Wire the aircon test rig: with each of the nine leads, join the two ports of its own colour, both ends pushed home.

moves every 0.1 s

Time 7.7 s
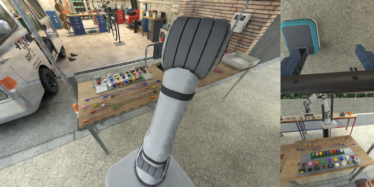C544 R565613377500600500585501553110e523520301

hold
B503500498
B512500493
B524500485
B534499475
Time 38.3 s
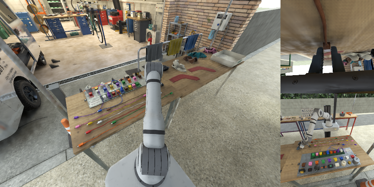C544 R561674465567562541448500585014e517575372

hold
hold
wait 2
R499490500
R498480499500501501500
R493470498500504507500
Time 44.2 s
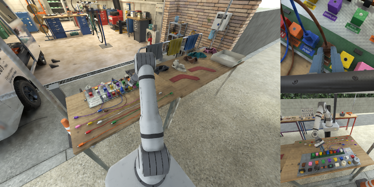C544 R465665447443579524538500592013e505559362

hold
R500498499500500501512
hold
hold
hold
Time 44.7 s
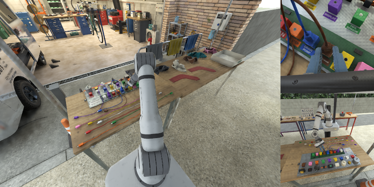C544 R465665447443579524538500592025e505559362

hold
hold
R503496498
R509487496
R515476494
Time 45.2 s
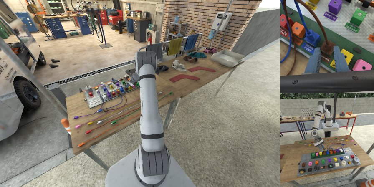C544 R467662446443579524538500592025e506557361

R519466493
R518465493500498496500
R515469494501495489500
R513475495501493483500
R511476497501491481500
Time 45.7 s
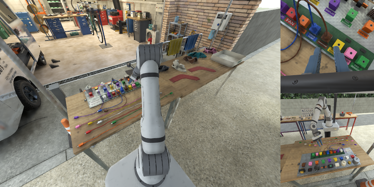C544 R475646443455587521531493595025e508547352

R510476497501491481500
R510476495502491481500
R511478491502492481500
R513480486502492481500
R514486482501491482500
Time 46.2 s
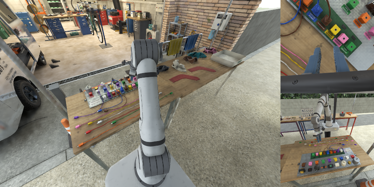C544 R481635438483597519512483598025e503540344

R515492478501491482500
R515498476501491481500
R514502475502491481500
R513507476502492481500
R513511478501492481500
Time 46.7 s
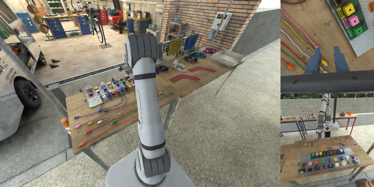C544 R488636427512597521491480598025e500534335

R513514481501491481500
R513518484501491481500
R512520488501491481500
R512522491501492481500
R511523494502492482500
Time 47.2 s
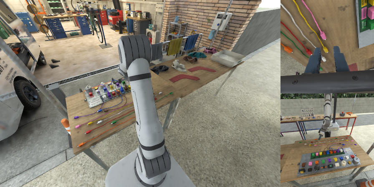C544 R494644420538589526473484595025e494534335

R510524496502492482500
R510524498501491481500
R509523500501491481500
R509523501502491481500
R508523502502492481500
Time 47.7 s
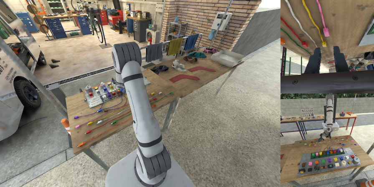C544 R500658420561570537453495588025e487542343

R507522502501493485500
R506520502501496491500
R504513501
R502506500
R500501500
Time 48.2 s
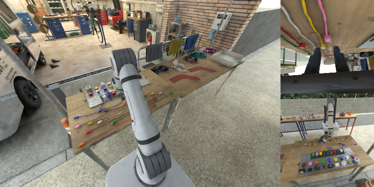C544 R502665420567562540449500586025e482550349

hold
hold
R505504504
R512508508500499499500
R517512511
R518513511
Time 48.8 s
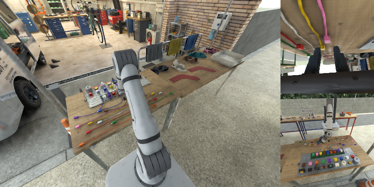C544 R506668423567562541448500585025e484552352

R515513510
R512512509
R508510505
R505508503
hold
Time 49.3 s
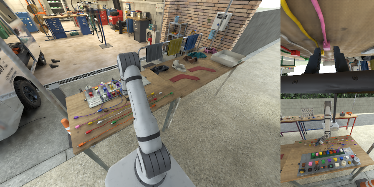C544 R511673427567562541448500585025e487557357

hold
hold
R500500500500499500476
hold
R501500500500500500500
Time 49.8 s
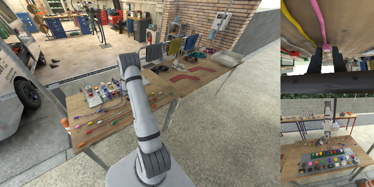C544 R511674427567562541447500585015e487557357

hold
hold
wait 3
R499490500
R499480500500501501500
R498475500500504507500
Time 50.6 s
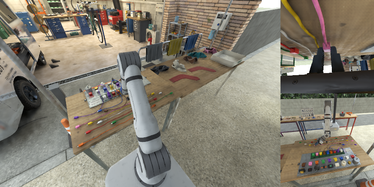C544 R511670427567562541448500585013e487555355

R498477501500507514500
R496478503500509518500
R495478504499509519500
R494478505499509518500
R494479506500510518500
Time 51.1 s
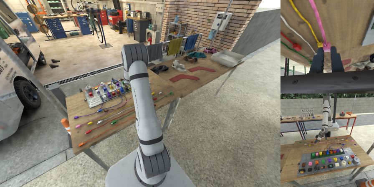C544 R509659428552579532462488592013e495544347

R493480508500510518500
R492480510500509518500
R491481512500509518500
R490482513499510519500
R490483514499510519500
